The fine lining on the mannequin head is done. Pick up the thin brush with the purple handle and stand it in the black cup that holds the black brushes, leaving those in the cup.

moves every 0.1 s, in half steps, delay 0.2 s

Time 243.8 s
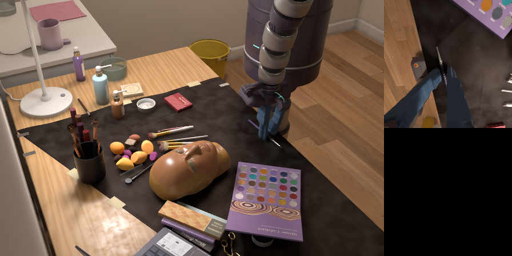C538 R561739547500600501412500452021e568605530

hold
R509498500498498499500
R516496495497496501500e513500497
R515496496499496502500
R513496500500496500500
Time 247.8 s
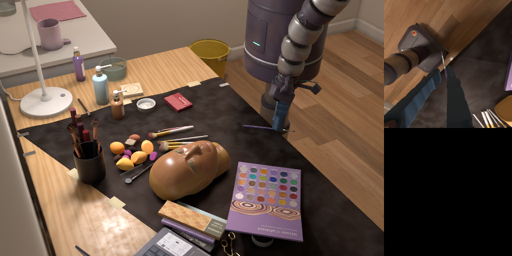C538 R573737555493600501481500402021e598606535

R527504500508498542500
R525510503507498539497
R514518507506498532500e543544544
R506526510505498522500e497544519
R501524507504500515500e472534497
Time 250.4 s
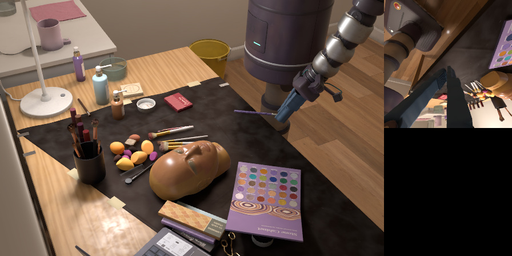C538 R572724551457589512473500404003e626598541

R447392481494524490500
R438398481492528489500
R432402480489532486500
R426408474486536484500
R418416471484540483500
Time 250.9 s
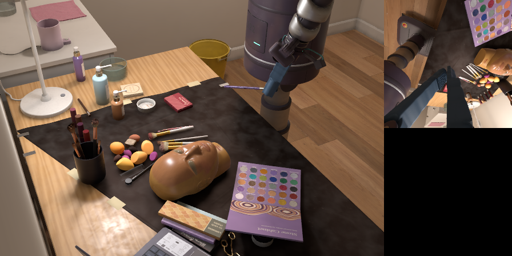C538 R558693546474596513449498414003e595564538

R410426469479544483500
R403432465475548483500
R397442465470550483500
R393450463467552486500
R388460460463554489500
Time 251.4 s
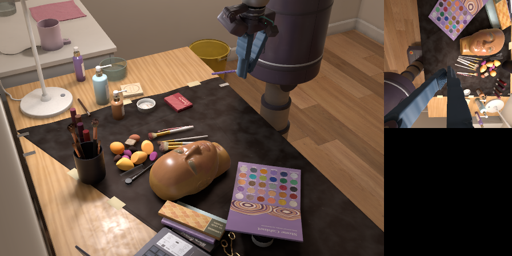C538 R536673537496600500419496441003e551540553

R386468459462556492500
R384474460459556497500
R381474461457556501500
R383474462457556506500
R380476463457556510500
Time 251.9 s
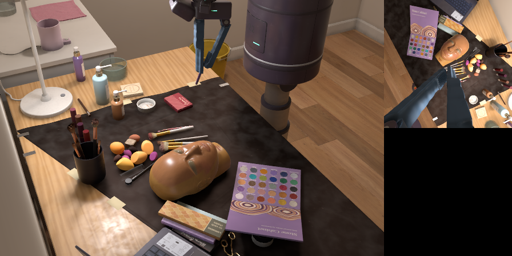C538 R509664526499595470401494485003e519538576

R380476463459556515500
R378472462460556518500
R377470464462556523500
R375468465463556529500
R377470468469554531500e501560436
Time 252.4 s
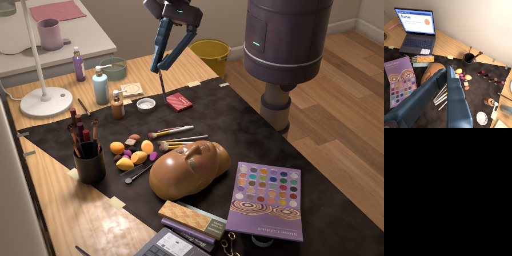C538 R474658513466575444410491543003e508546587

R379474469473552531500
R388482469481540529500
R402494474488528523500
R425498481493516514500
R451502487
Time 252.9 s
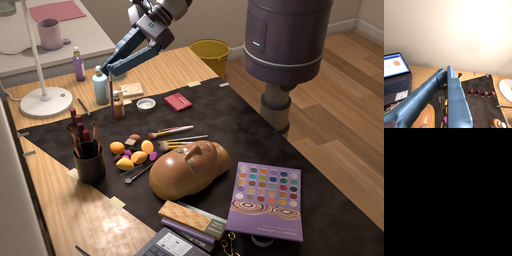C538 R444653505431553450436488576003e506561572

R476498495
hold
R499496502499500502500
hold
R500498500
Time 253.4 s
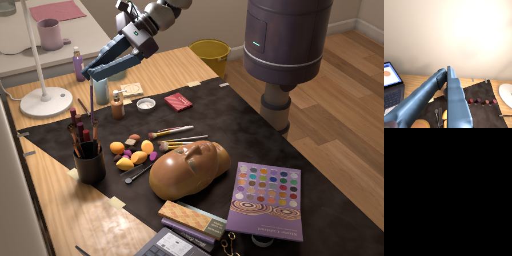C538 R432654501425547454442487581003e504567566

R499508497496490500500
R497522496494482499500
R498546499495482497500
R502566501495486497500
R502576501
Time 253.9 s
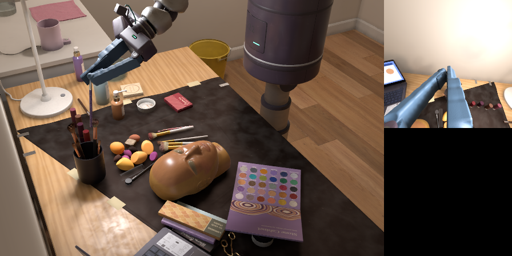C538 R432657500428546449438488577003e501570569

R503578504
R505576503
R505574503
R504560502
R504544502
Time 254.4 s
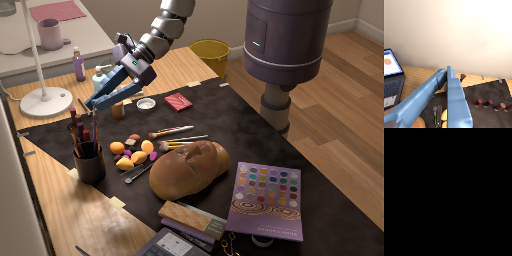C538 R431679500432546443433491574003e496589568

R505522503
hold
hold
hold
hold
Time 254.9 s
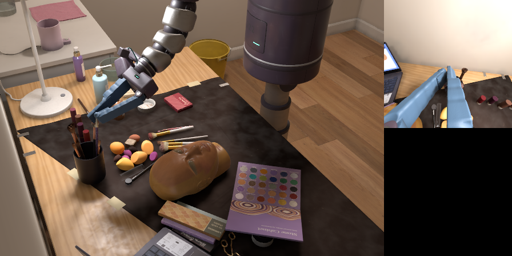C538 R432688500431546444433491574003e497598564

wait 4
R504510502500498500500
R504526502
R501534503
R503534504
R502528501
R502524501
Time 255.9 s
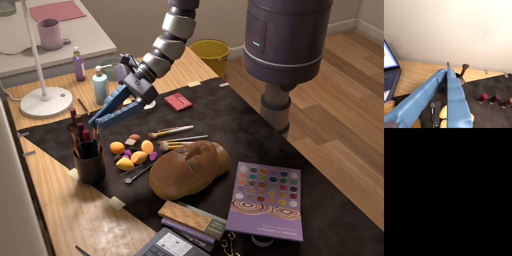C538 R432694500432546443432491573003e497602562

R502512501
hold
hold
R501496503
R501498503
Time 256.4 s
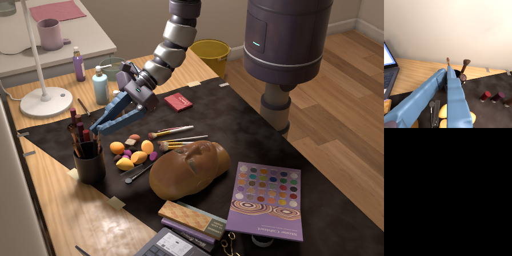C538 R432699500432546443433491573003e498608560

R501500503
R501500503
R502500501
R502502501
R501502503
R501502503
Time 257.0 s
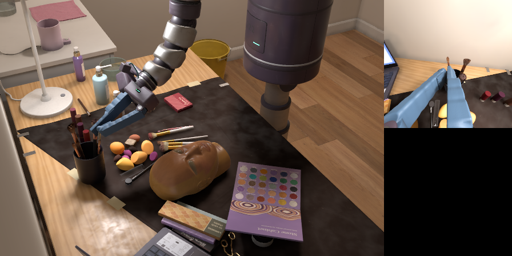C538 R432700500432546443433491573003e498608560

R501502503
R501496503
hold
hold
hold
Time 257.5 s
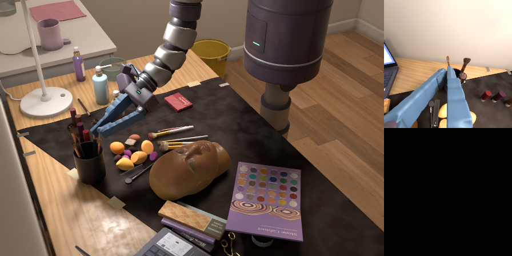C538 R432701500432546443433491573003e498609559

hold
hold
R502496501500500500510
R502496501500500500507
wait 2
R501494503
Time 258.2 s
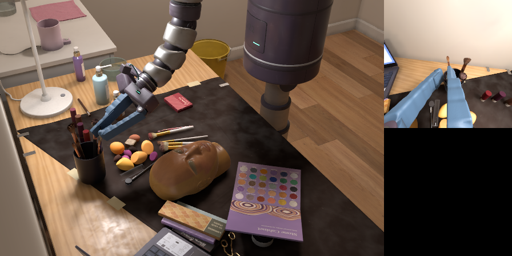C538 R432701500432546443433491573013e498609559

R501488503
R500478504
R498462504
R500450504
R507436508
R514426516500500500512
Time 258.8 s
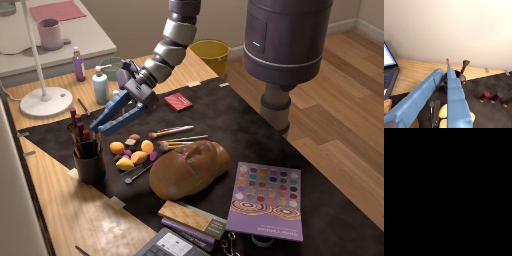C538 R432696500432546443433491573013e498605561

R530430530
R540434537500500500523
R547450541
R539468535
R519482520
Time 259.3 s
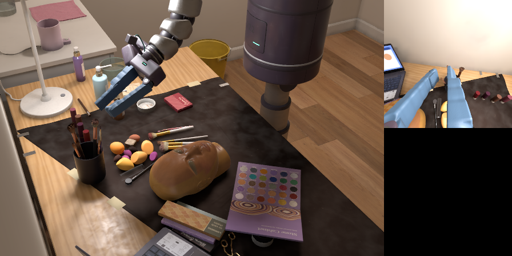C538 R438679506431546444433490574035e497588572

R507494508
R501498503
hold
hold
hold
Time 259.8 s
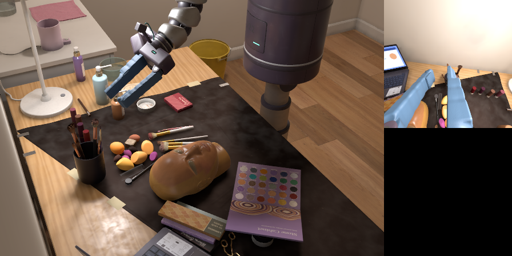C538 R444675510432546444433490573041e497585578

hold
hold
hold
hold
hold
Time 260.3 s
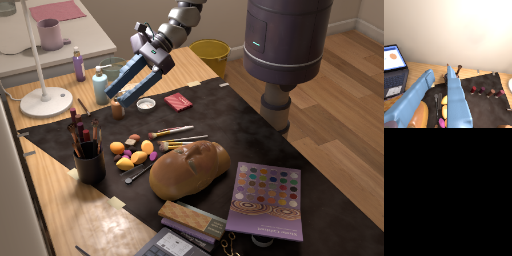C538 R443674510432546443433490573041e497585578

hold
hold
hold
hold
hold
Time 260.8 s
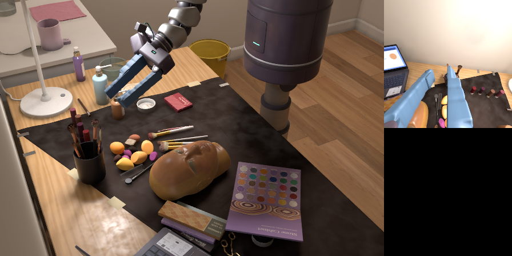C538 R443674510432546443433490573041e497585578

done
